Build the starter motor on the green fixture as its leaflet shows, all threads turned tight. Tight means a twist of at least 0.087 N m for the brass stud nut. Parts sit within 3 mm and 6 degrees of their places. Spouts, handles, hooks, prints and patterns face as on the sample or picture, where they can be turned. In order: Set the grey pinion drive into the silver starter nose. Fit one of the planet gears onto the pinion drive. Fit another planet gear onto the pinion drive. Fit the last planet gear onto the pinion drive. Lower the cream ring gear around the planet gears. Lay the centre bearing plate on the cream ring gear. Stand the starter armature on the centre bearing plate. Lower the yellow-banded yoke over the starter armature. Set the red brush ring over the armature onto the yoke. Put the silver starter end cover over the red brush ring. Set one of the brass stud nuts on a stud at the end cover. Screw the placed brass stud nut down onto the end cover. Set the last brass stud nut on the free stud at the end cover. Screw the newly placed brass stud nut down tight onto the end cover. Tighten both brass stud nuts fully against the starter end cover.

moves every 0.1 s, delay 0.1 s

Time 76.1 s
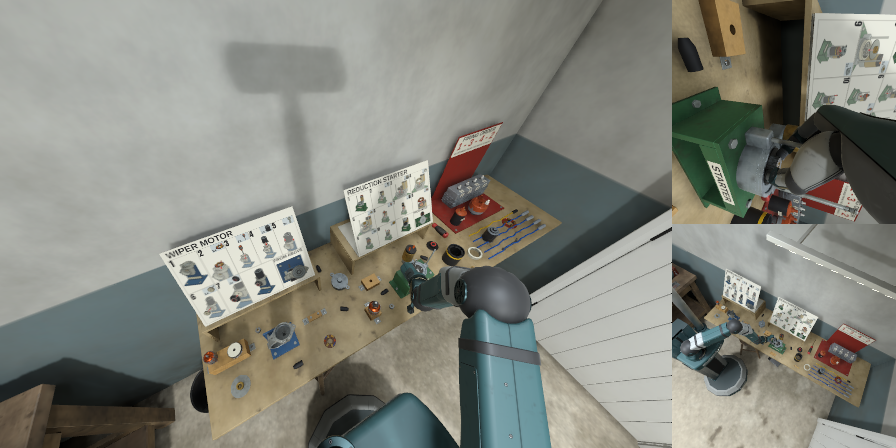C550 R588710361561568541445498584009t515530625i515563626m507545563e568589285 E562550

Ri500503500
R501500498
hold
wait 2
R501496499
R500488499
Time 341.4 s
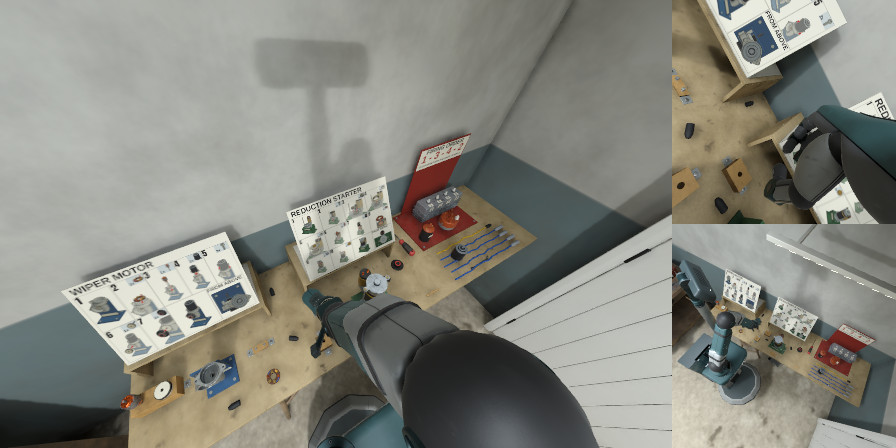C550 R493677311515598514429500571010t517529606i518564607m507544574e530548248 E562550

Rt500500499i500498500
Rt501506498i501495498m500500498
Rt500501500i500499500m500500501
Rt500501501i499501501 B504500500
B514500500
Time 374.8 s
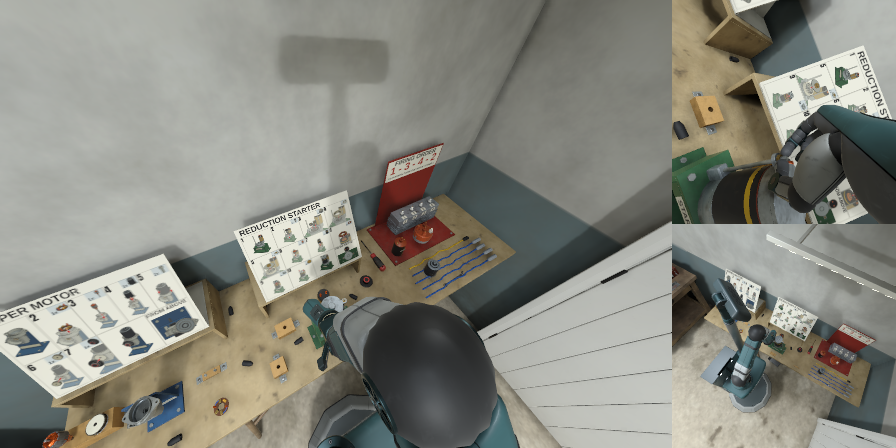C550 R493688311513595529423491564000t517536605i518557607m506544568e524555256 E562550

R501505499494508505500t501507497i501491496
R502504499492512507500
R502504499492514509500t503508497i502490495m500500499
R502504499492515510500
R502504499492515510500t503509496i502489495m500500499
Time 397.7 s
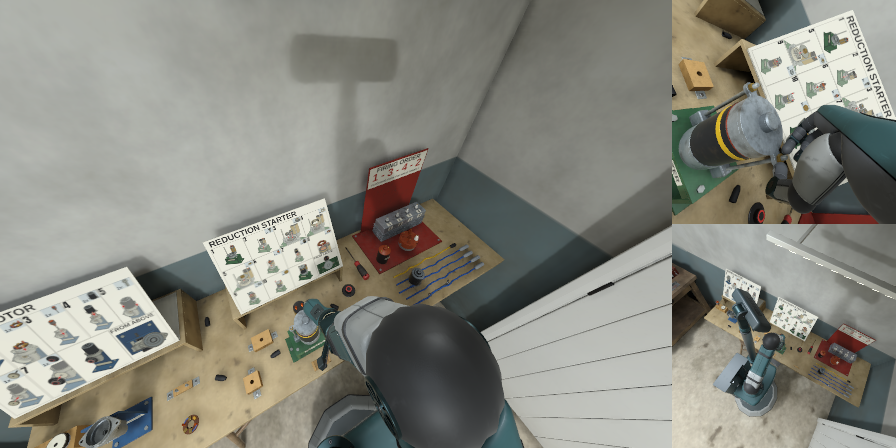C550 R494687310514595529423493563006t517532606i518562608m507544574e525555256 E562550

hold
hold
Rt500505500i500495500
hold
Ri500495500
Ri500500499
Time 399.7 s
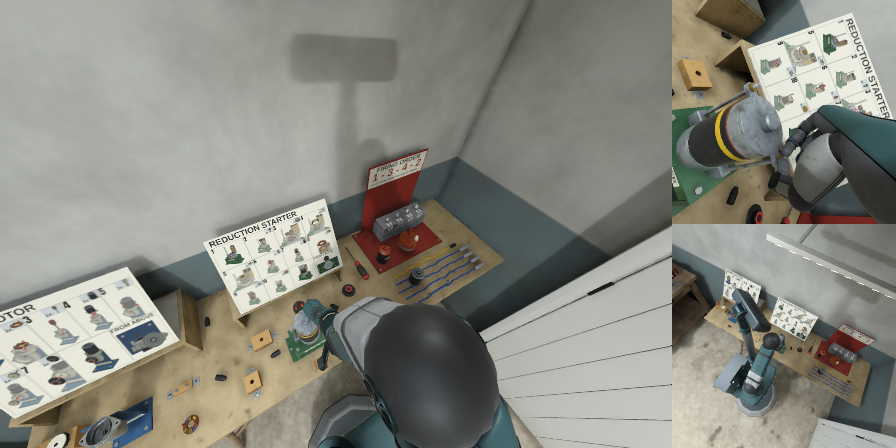C550 R493688311514595529423492563000t517537605i519558608m507544566e524555256 E562550

R501505499495507504500t501508496i502489494
R501505499493510506500
R501505499492513508500t502509496i502488494
R502505499491515509500
R502504499492515510500t503511495i502487493m500500499
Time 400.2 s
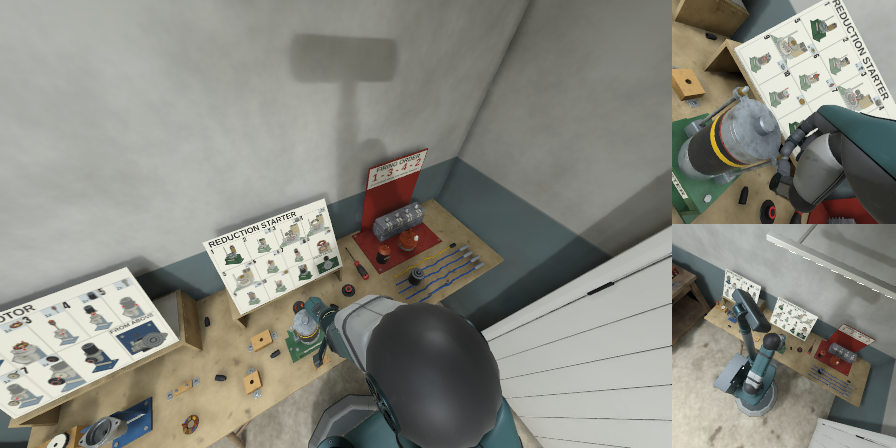C550 R493688310507598517435491576000t516537605i518558608m507544566e525555256 E562550

R502504499493515510500
R502504499493515511500t504512494i500486491
R501504499494516511500
R502503500494515512500t505513494i495488492m500501499
R503503501495515512500
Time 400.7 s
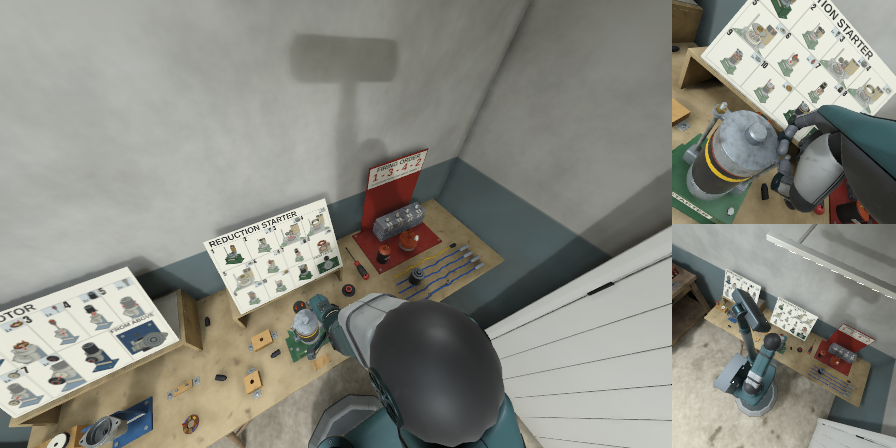C550 R493688310491599505460491591000t515538605i522555607m507544565e526555258 E562550

R503502501496515512500t506514493i500486491m500500498
R503503501496515513500
R503503501497514513500t506515492i501485490m500500499
R504504500497513512500t505515492
R504504500498510509500
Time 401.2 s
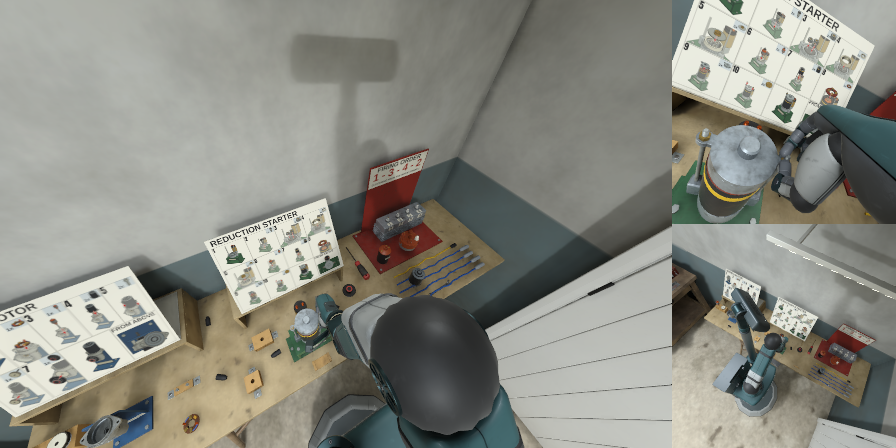C550 R492688310471596504485491598000t515538605i519555608m507545563e527557259 E562550

R503504500498507506500
R503504500499504504500
hold
hold
R502502500t504512494i501489493
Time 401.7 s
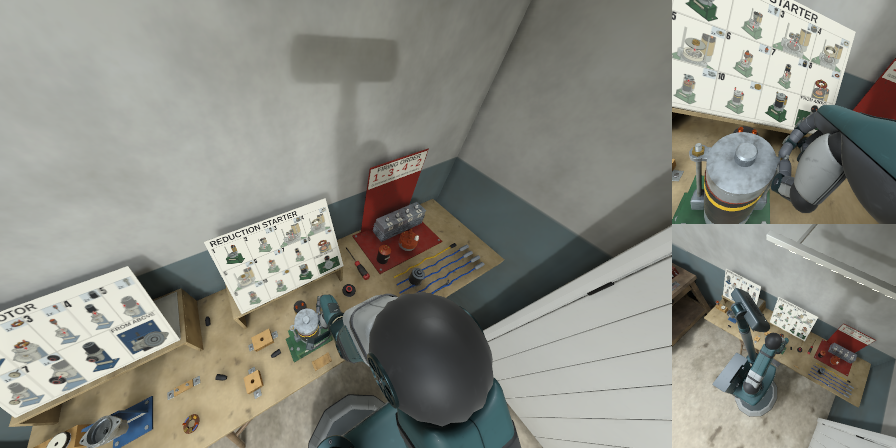C550 R492688310464593505493492599000t515537605i520555608m507545563e527557260 E562550

R503500500t501504498i500496498
Rt500499500i500501500
R502500500500500500500t500497500i500504500
R502499499500498498500t500495500i500506499
R502499499500494494500t501493501i499508499m500499505
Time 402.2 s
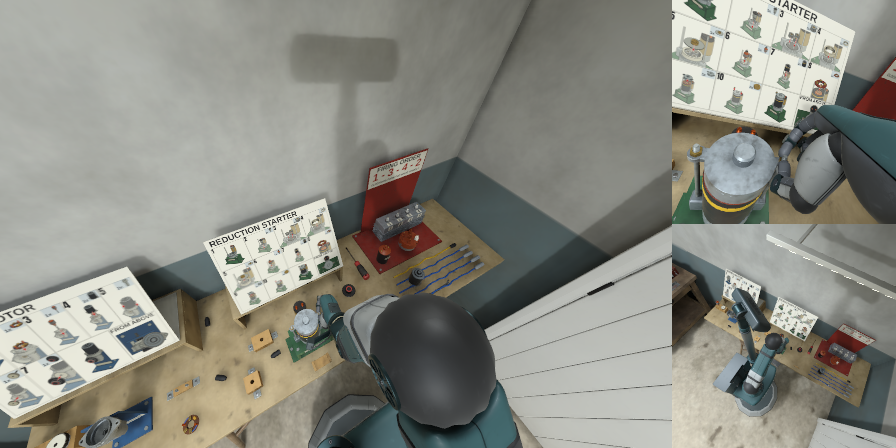C550 R492688310465594505492492599002t515534605i520557608m507545563e527557259 E562550

R501497500502489490500t502497501i498508500m500500506
R502496501503485486500i498507500m500500506
R501497501502482483500i498502500m500500506
R499499500502480482500t501500500i499499500
R497499500504478482500m499499503
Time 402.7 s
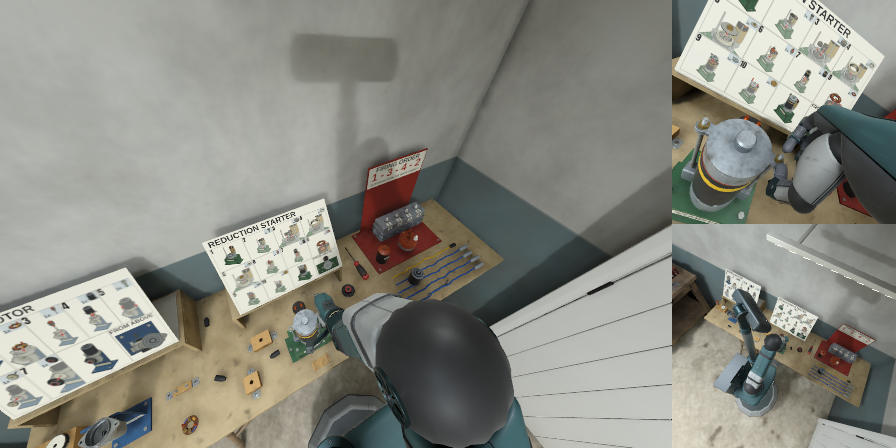C550 R493687310489599502464494593008t517531606i518564608m507544573e527554256 E562550

R498499500505477483500i500498500
R499499499505479485500m500500501
R500499500505481487500
R500500500505485490500
R500500500504490493500
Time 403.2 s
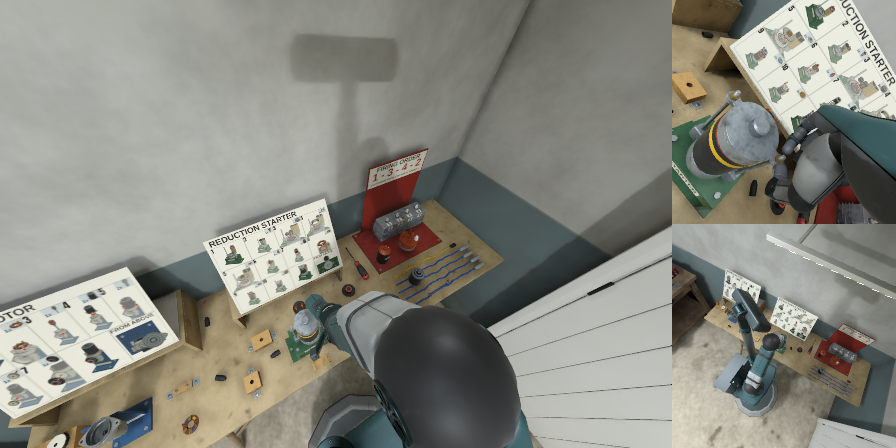C550 R494687310513598512433500574007t517531606i518563608m506544574e526553255 E562550

R500500499502495497500
hold
hold
hold
R500500500502498500500
R500500500504496499500
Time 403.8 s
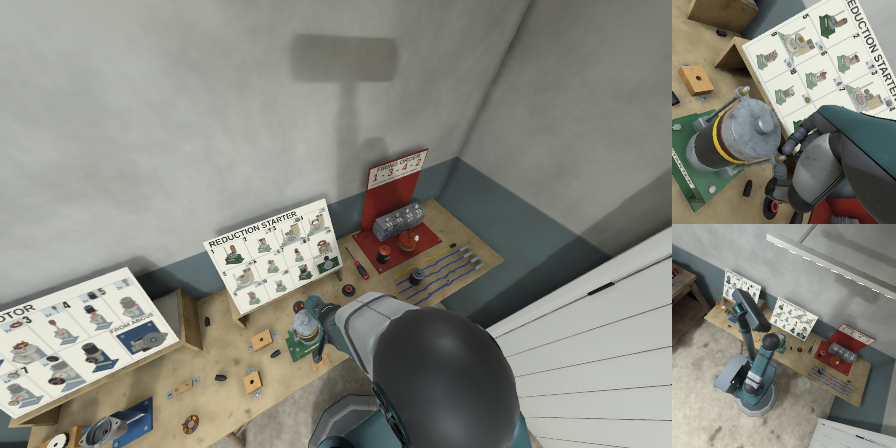C550 R494687310515598516429499570007t518531606i518563608m507544574e526553254 E562550

R500501499506495499500
R499501500508494499500
R500502500508495499500
R500503499506496500500
hold
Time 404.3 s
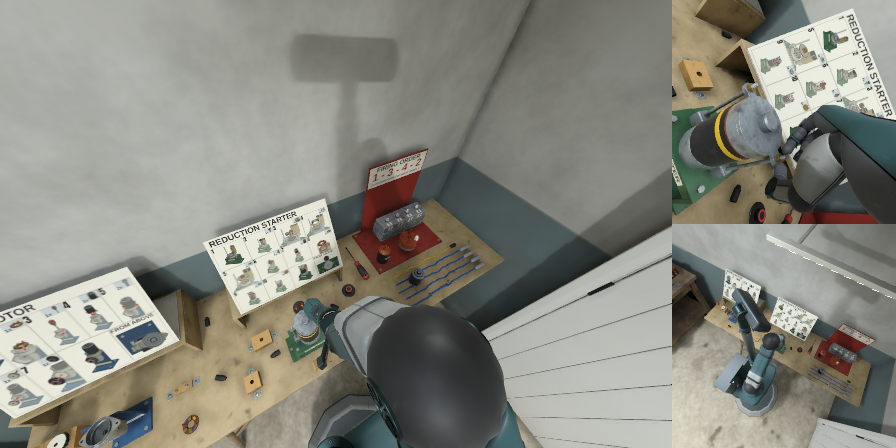C550 R494687310514595528423493563007t518531606i518563608m506544574e525555256 E562550

hold
R500500500500500500500
hold
Rt500504500i500495500
hold
Rt500504500i501495500
Ri500501500
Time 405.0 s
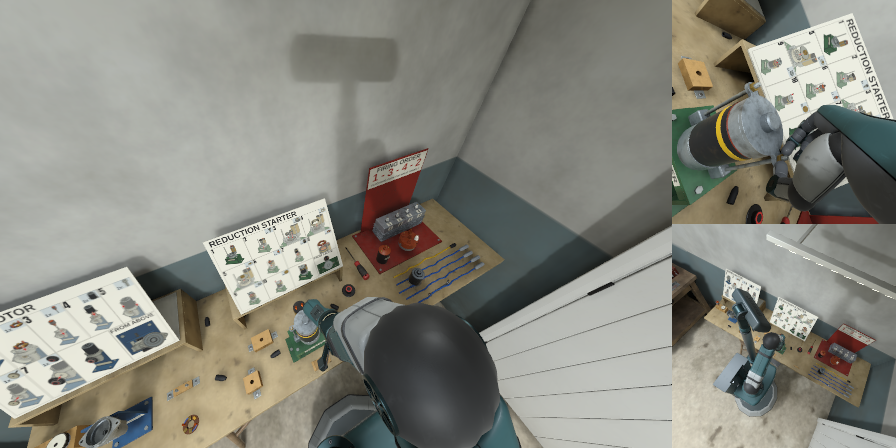C550 R493687311514595529423492563001t518535606i518559608m507544574e525555256 E562550

Rt500502500i500501500
Rt500502500
Rt500499499i500497499
Rt501502498i501494498m500500498
Ri501494497m500500497
Rt501501499i501496498m500500497
Rt500503499i501495498m500500497
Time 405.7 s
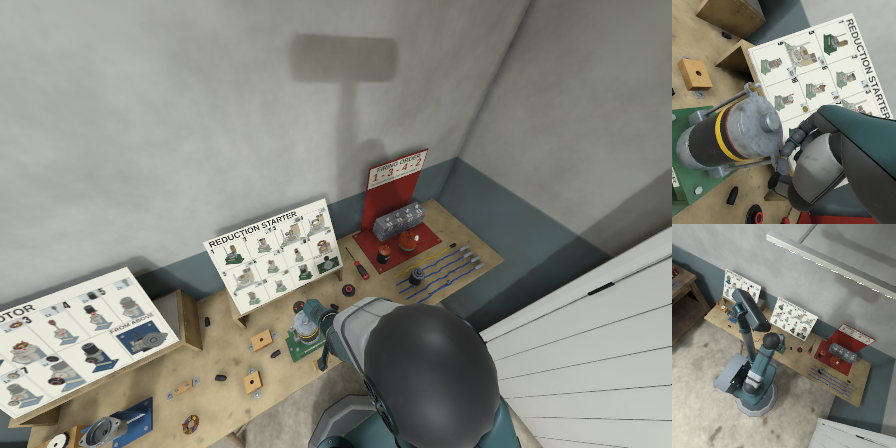C550 R493687311514595529423492563000t518537605i518558608m507544571e525555256 E562550

R501500499i501494498m500500497
Rt500504498i501494497m500500497
Rt500505498i501493497m500500497
Rt500506497i501492496m500500497
hold
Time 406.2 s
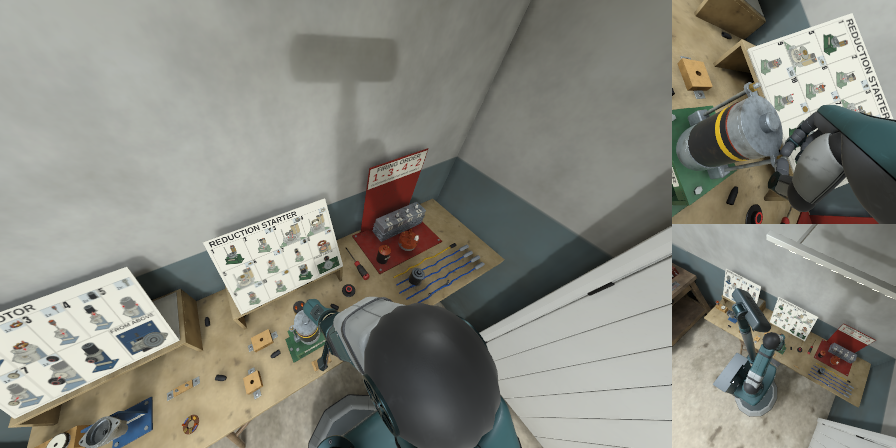C550 R494687311514595529423492563000t518537605i518558608m507544566e525555256 E562550

R501503499t501507497i502491495
R501505499t501507496
R501505499498502501500t501508496i502490495
R501505499496504502500
R501505499495507505500t501509496i502489494
R501505499493510507500
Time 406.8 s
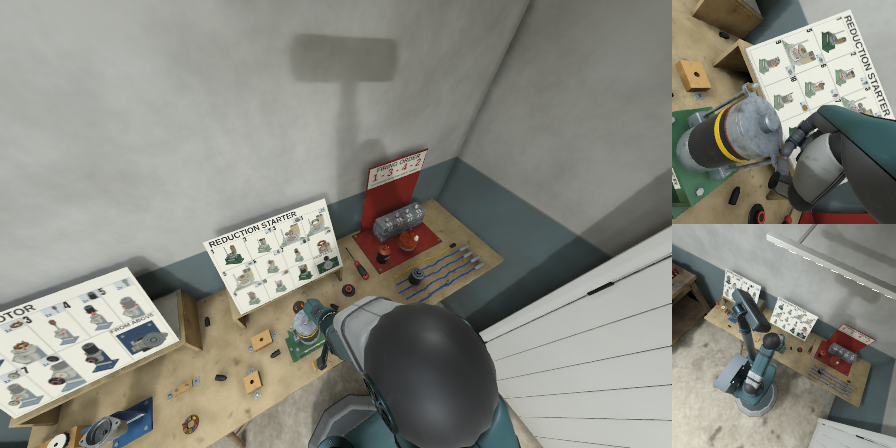C550 R493688311513596526425492566000t517537605i519558608m507544566e525555256 E562550

R502505499492513508500
R502504499491514509500t502510495i502487493
R502504499492515510500
R502504499493515510500t503512494m500501499
R502504499493515511500
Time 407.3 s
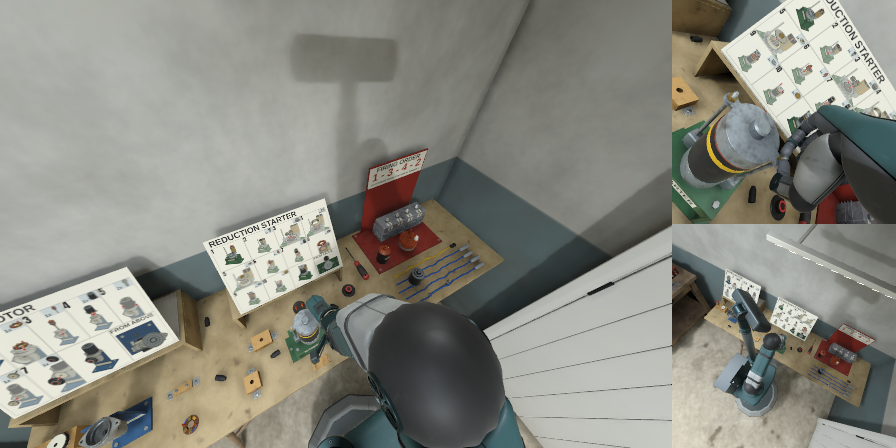C550 R493688310501599511444491583000t516537605i518558608m507544566e526555256 E562550

R502504499493516511500t504513493i503486492
R502504498494516512500
R502504498495515512500t505514492i503484491m500500499
R502504498496515512500
R502504498496515512500t506515492i503483490m500500499
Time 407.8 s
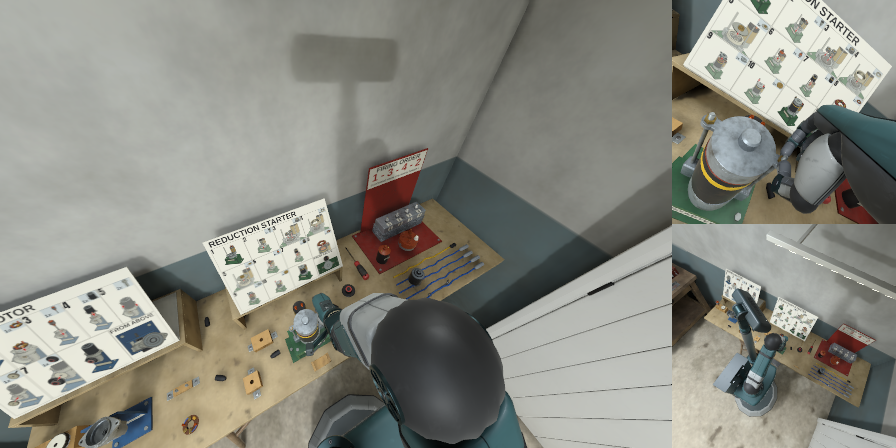C550 R492688310483598503470491595000t514537605i519558608m507545564e526556257 E562550

R501504498497514512500
R501504498498512511500
R500504499498509508500
R500504499499506506500
R500504499
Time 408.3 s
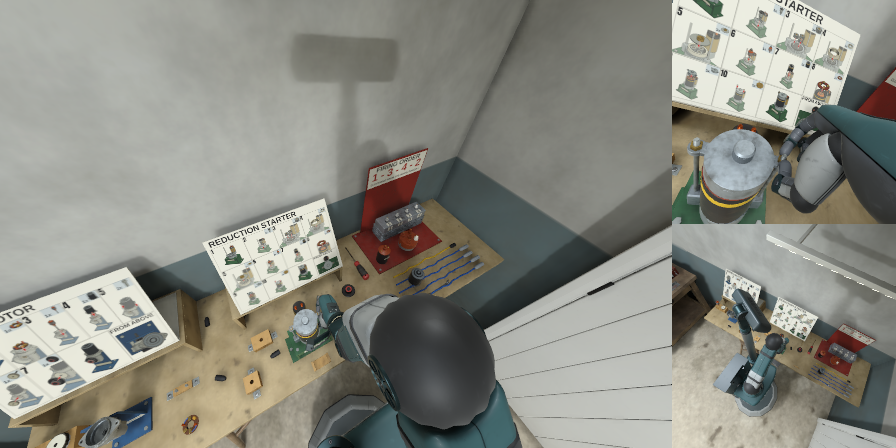C550 R492688310465594504492492599000t514537605i520558609m507545564e526557259 E562550

hold
R500504499499501500500
Rt508515492i503483488m500500499
hold
Rt506511495i502486492
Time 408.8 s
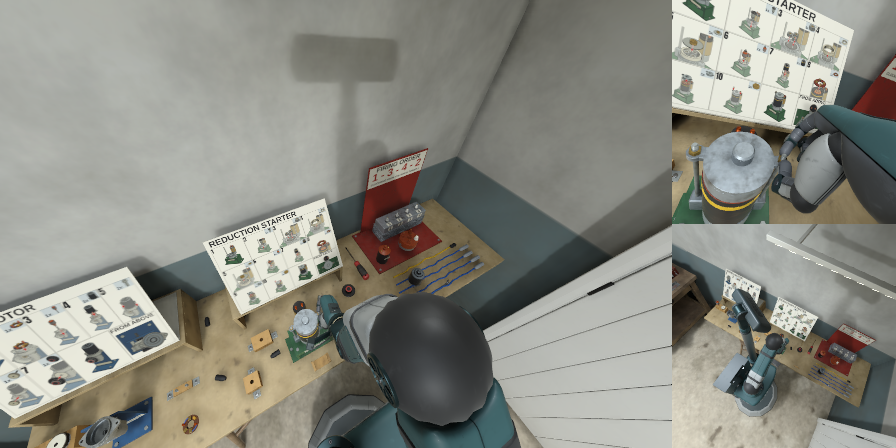C550 R492688310464593505494492599000t514537605i518558608m507545563e526557259 E562550

R499502499t502504499i502495498
R499500499t499499500i500501500m500500501
R499499499t499496501i500503500
R499499499500499499500t499495501i500504500
R500499500501498498500t500497500
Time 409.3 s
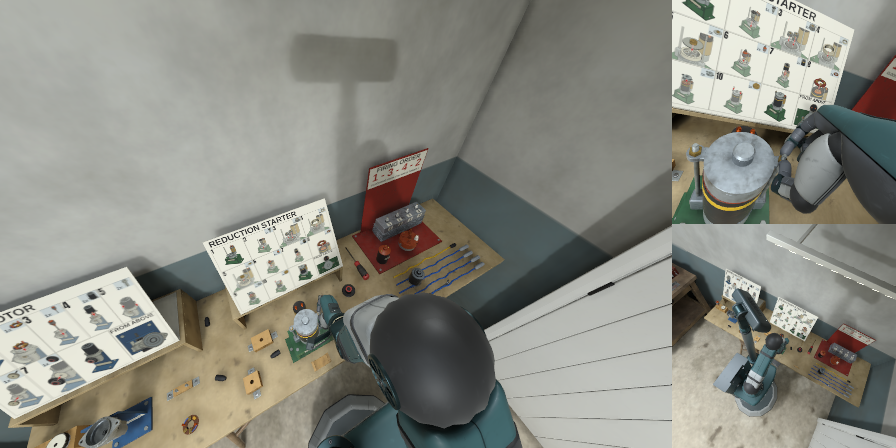C550 R492688309464593505494493600003t514535605i519560608m507545564e527557259 E562550

R501499500501495496500i500503500
R500498500501492492500t502499500i500501500m500499505
R499497500502489489500i499500500m500500506
R499497501502485486500t502499501i499500499m500500506
R500498501502483484500t502499501m500500506
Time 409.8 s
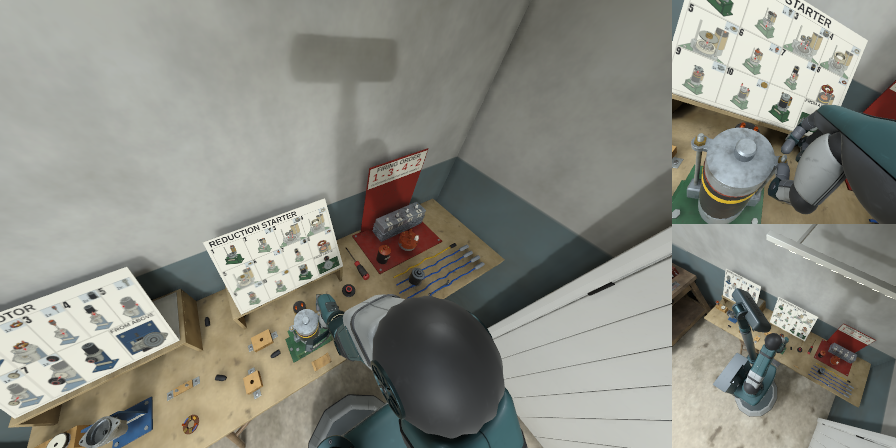C550 R493687309476597503479492597006t516532605i518563608m507544569e527555257 E562550

R500499500502482484500
R499499500503481485500
R499499500504480485500
R499500500505481486500
R499500500505483488500
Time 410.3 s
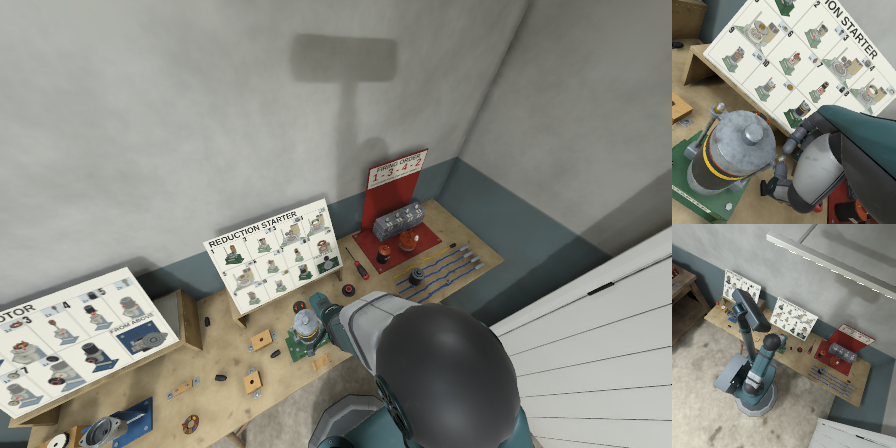C550 R493687310503600505446497584007t517532606i518563608m507544574e527553255 E562550

R499500499505485490500
R500499499504489493500
R500500499503492495500
R500500500
hold
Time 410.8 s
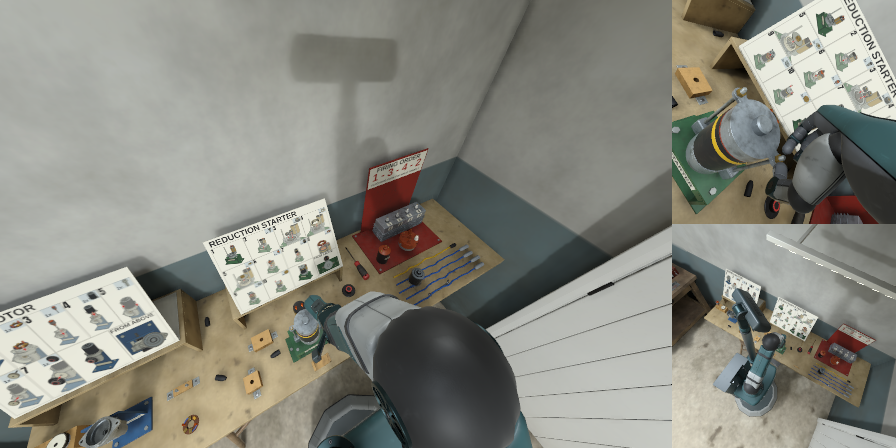C550 R494687310515598515429500571007t517532606i518563608m507544574e526553255 E562550

hold
hold
R500500499502498500500
R500500499504497499500
R500501499506495499500
R500501500508494499500
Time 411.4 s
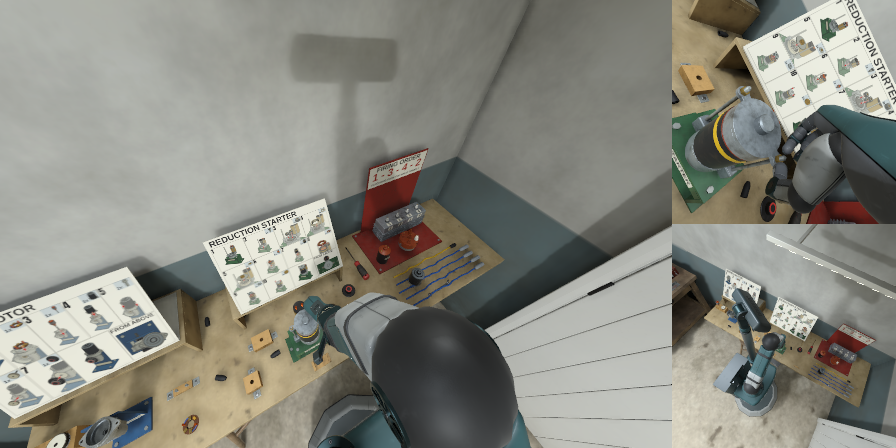C550 R494687310515597519427498569007t517532606i518563608m507544574e526554255 E562550

R500502500508495499500
R500503500506496500500
hold
hold
R500500499500500500500
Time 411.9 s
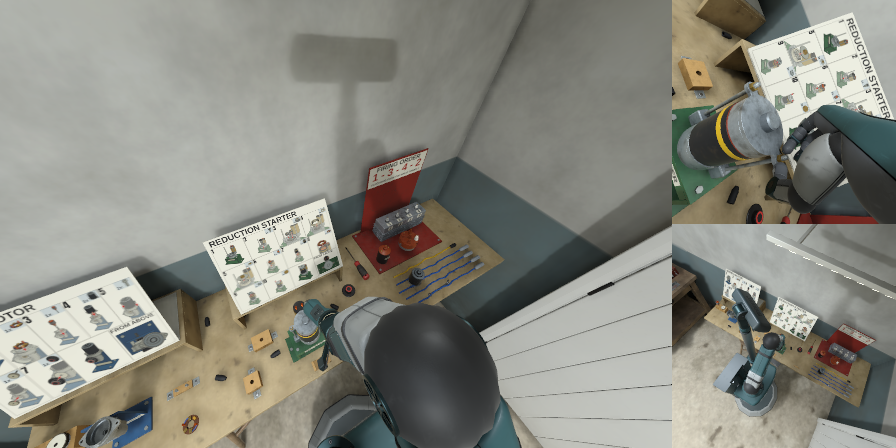C550 R493687311514595529423492563007t517532606i518563608m507544574e525555256 E562550

hold
Rt500505500i500495500
hold
Ri500495500
Ri500499500
R501500500i500501500
Rt500501500
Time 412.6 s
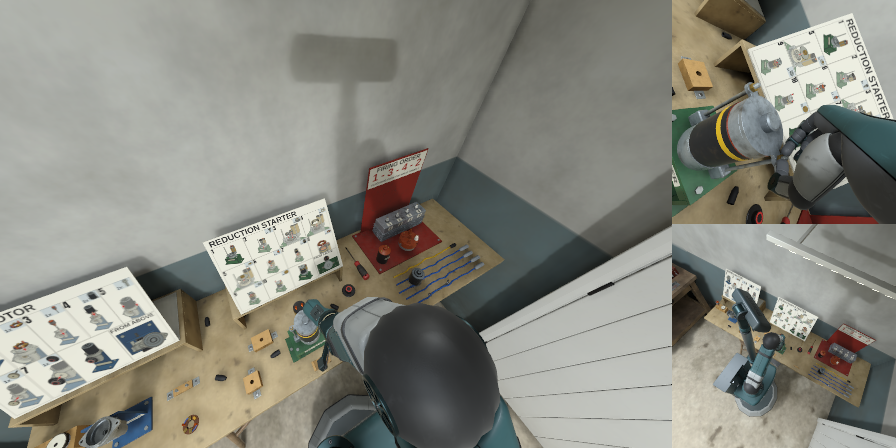C550 R494687311514595529423492563000t517537606i518560608m507544574e525555256 E562550

Rt500498499i500498499
Rt501500499i501495498m500500498
Rt501501499i501494498m500500497
Rt501501500i501496499m500500497
Rt500501499i501496498m500500497
Rt500502499i501495498m500500497
Rt500503499m500500497
Ri501494498m500500497
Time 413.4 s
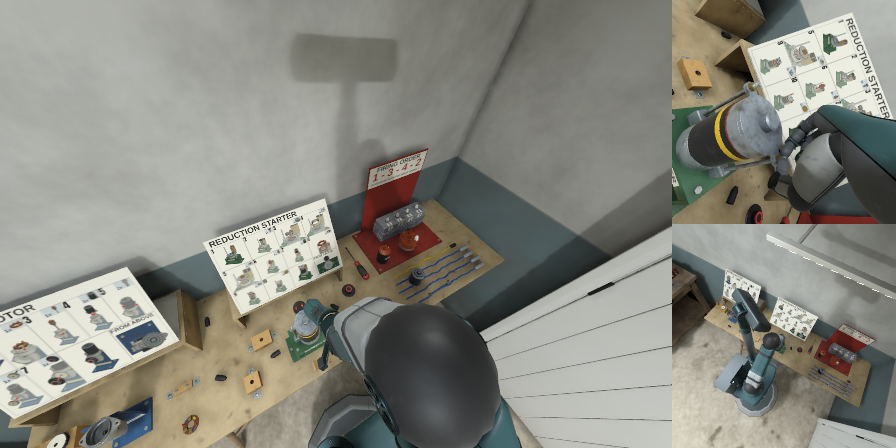C550 R494687311514595529423492563000t518537605i519557608m507544568e525555256 E562550

R501503499t500504498i501493497m500500499
R500505499t500505498
R501505499498502501500t500506497i501492496
R501505499497504502500
R501504499495507504500t501507497
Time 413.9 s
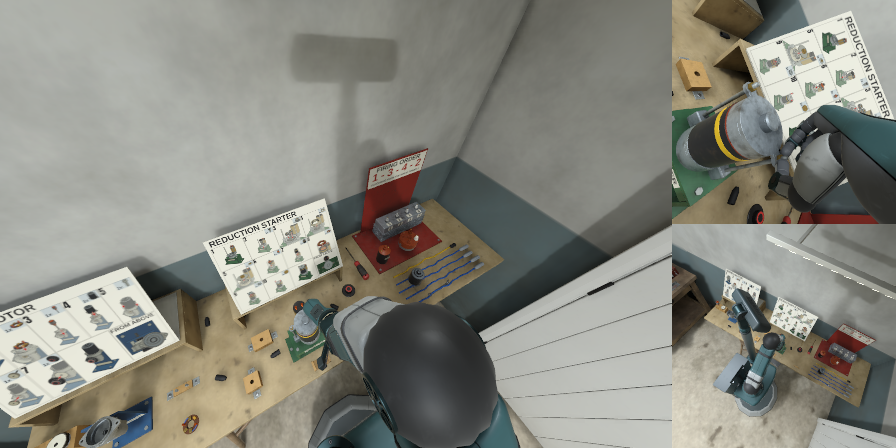C550 R493688311513595527425492565000t517537605i518557607m507544567e525555256 E562550

R501504499493510506500t502508497i502491496
R502504499492513508500
R502504499492514510500t503509496i502490495
R501504498492515510500
R501504498492515510500t503510495i501489494m500500499
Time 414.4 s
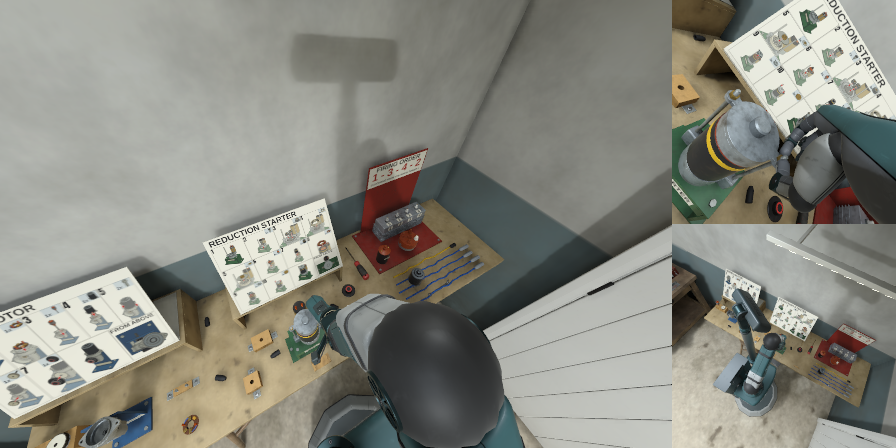C550 R493688310503599513442491581000t516537605i520557608m507544567e525555256 E562550

R501504498493515511500
R502504498494516511500t504511494i502488493
R502504498494516512500
R502504498495515512500t505512494i503486493m500500499
R501504498496515512500
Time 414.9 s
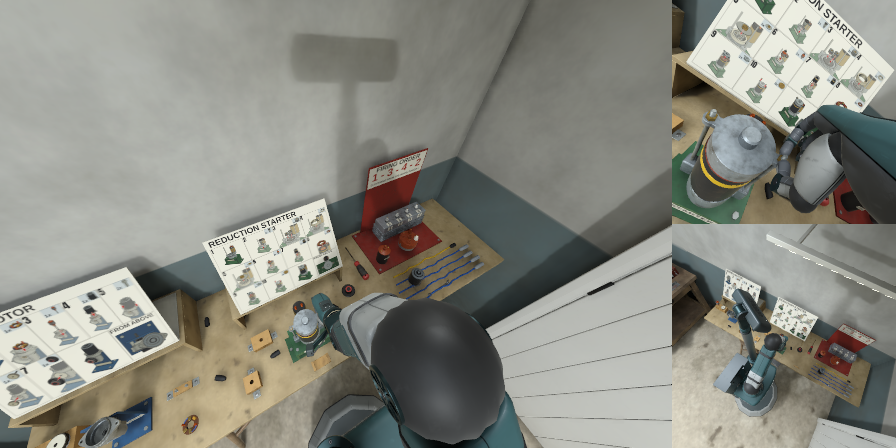C550 R492688310484599504468491594000t515537605i519558608m507544566e526555257 E562550

R501504498496515512500t505514493i502485491m500501498
R501504498496513512500
R501504498497512510500
R500504499499509508500t505515492i502483489
R500504499499506506500
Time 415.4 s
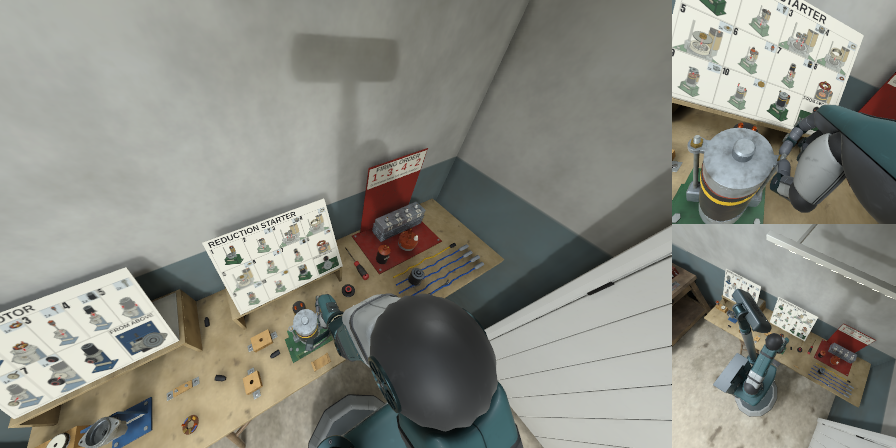C550 R492688310466594504491492599000t515537605i520558609m507545564e526557259 E562550

hold
hold
hold
R500502499t503508497i501490495m500500499
R500500499t499500500i500499500m500500501
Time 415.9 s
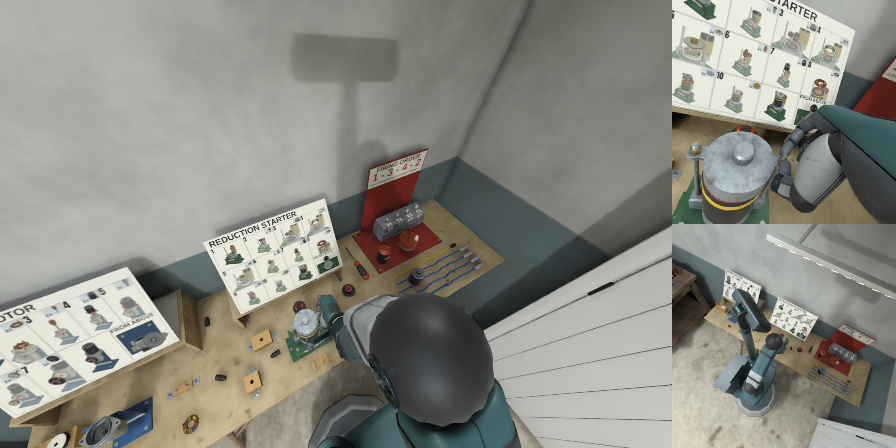C550 R492688310464593505493492599000t515537605i519558609m507545564e526557259 E562550

R500500499t500498501i500502500m500500501
R500500499t500495501i500504500m500500501
R500499499501498498500
R500499500501496496500m500500499
R500498501501492492500t501499499i500502499m500499502
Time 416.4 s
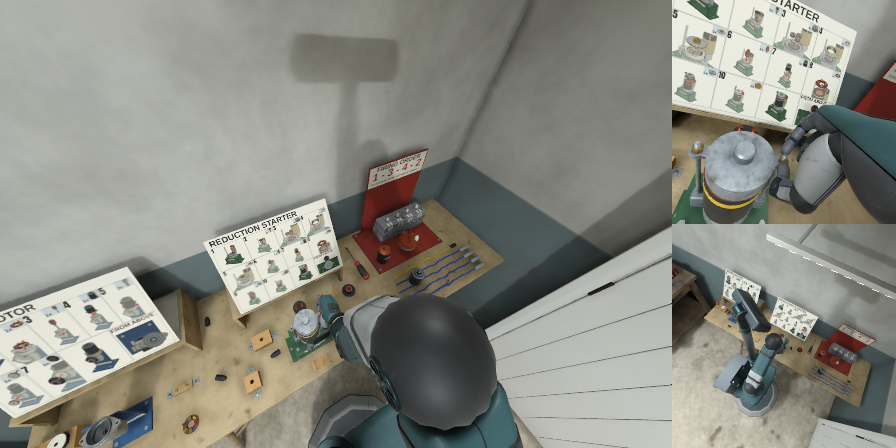C550 R492688309467594504490492599006t515533606i519562609m507545564e526556259 E562550

R500497500502489489500t502499500i499501499m500499505
R499497500502485486500t502499500m500500506
R499498500502483485500t502499501m499500506
R499499501503482484500m499499505
R499499500503481484500
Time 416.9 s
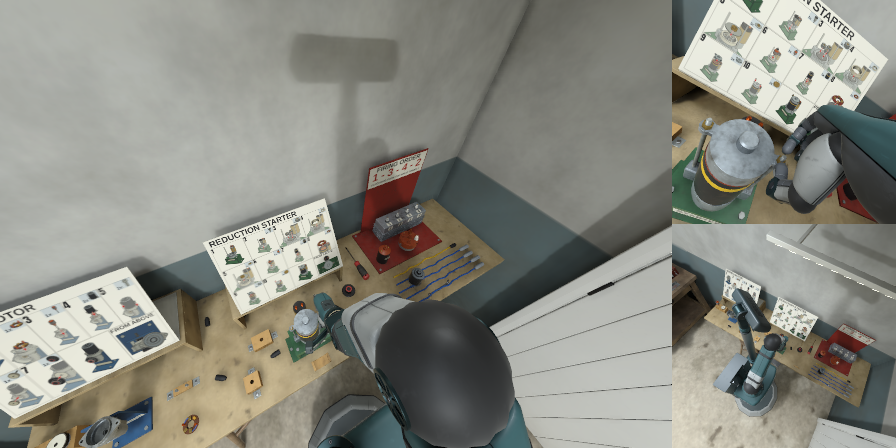C550 R493687310490599503463494593007t517532606i518563608m506544572e527554256 E562550

R499499500504481485500m500500502
R499499500505481486500
R499500500505483488500
R500500500504485490500i500499500
R500500499503489493500
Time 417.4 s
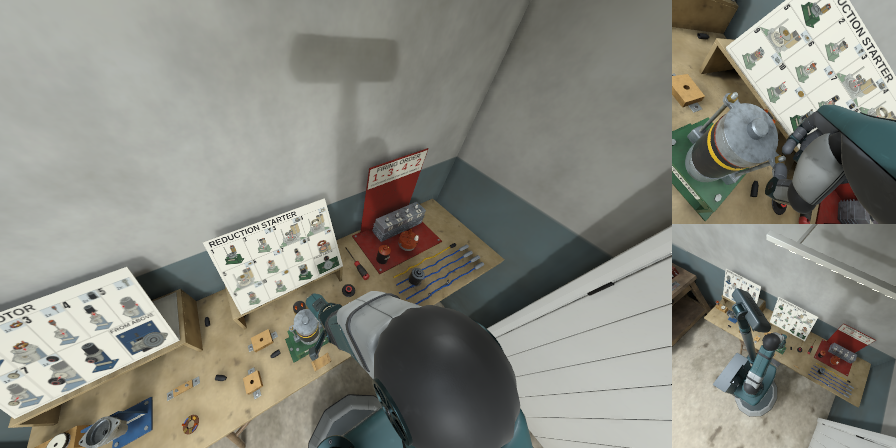C550 R494687310511599511435499576007t517531606i518563608m506543574e526553255 E562550

R500500499503492495500
hold
R500500500
hold
hold
R500500500502498500500
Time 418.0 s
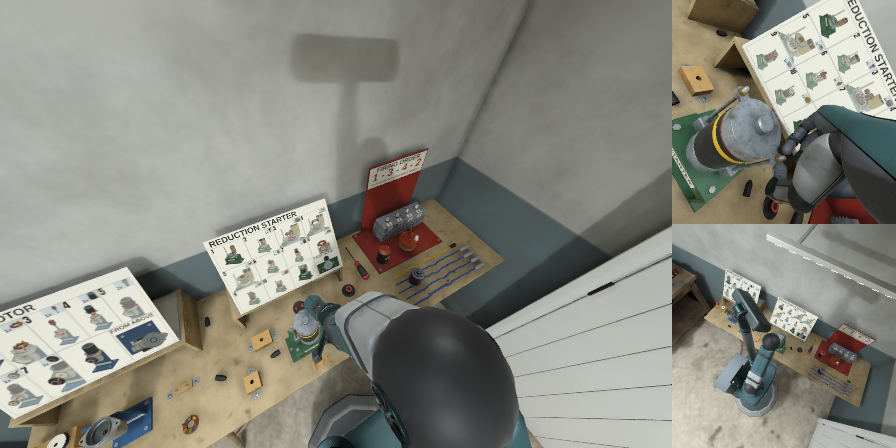C550 R494687310515598514429500571007t517531606i518563608m506543574e526553254 E562550

R500500500504497499500
R500501499506495499500
R500501499508494499500
R500502499508495499500
R500502499506496500500
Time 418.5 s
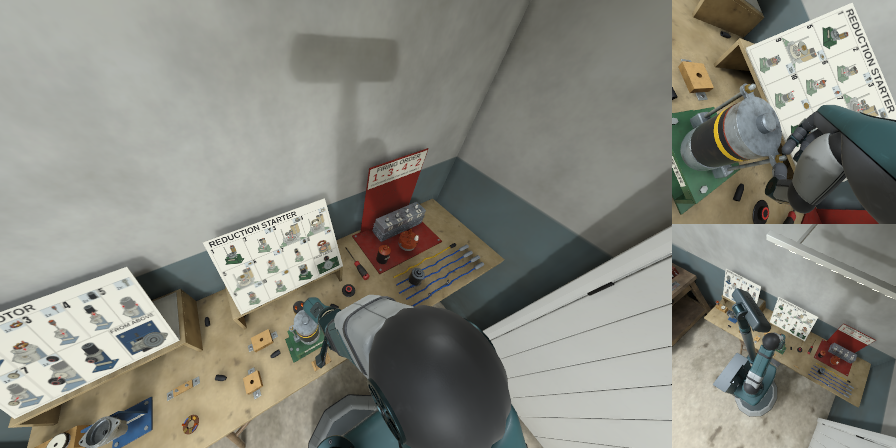C550 R494687310515595526424494564007t517531606i518563608m506543574e525554255 E562550

R500502500
R500501500501499500500
R500500500
hold
Rt500505500i500495500
hold
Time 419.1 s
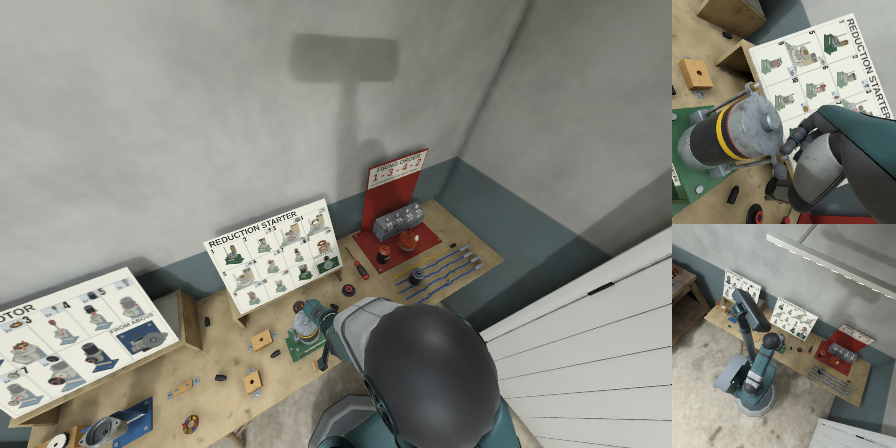C550 R494687311514595529422492563005t517532606i518562608m506543574e525555256 E562550

Ri501495500
Ri500500499
Rt501499499i501496498
Rt501499498i501496497m500500498
Rt501500499i501495498m500500497
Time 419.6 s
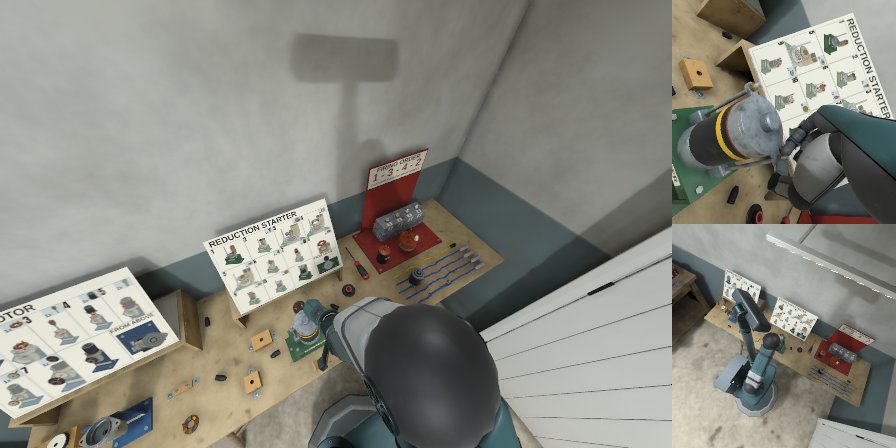C550 R493687311514595529423492563001t518535606i519559608m506544574e525555256 E562550

Rt500501499m500500497
Rm500500497
Rm500500497
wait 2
R501503499m500500501
R501505499
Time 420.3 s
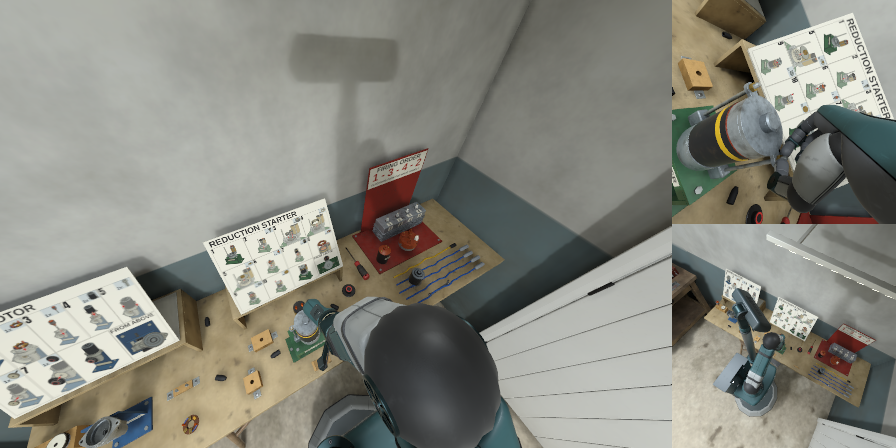C550 R493687311514595529423492563000t518536605i519558607m506544569e525555256 E562550

R501504499499502501500
R502504499497504503500m500500501
R502504499495508505500
R502504499493510506500i500497500
R502503499492513508500
